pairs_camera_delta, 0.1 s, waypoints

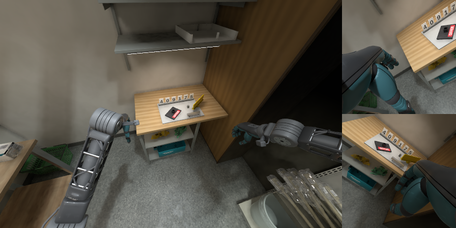R 351 129 596, 0 69 72, -28 -69 67, 31, tips 15 24 125, 21 70 126, 4 70 125, -12 70 122. L -213 83 570, 0 69 72, 28 69 -67, 96, tips 15 12 123, 21 -106 124, 4 -106 125, -13 -107 122. Base. Camera 859, 0 -69 -72

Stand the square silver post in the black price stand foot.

R: position x=+0 y=+0 z=+1 grip=-1 thumb thumb_x=+0 thumb_y=+0 thumb_z=+0 index index_x=+0 index_y=+0 index_z=+0 middle middle_x=+0 middle_y=+0 middle_z=+0 ring ring_x=+0 ring_y=+0 ring_z=+0 | L: position x=+0 y=+0 z=+1 | base forward=+37 left=-2 turn_left=+1.4
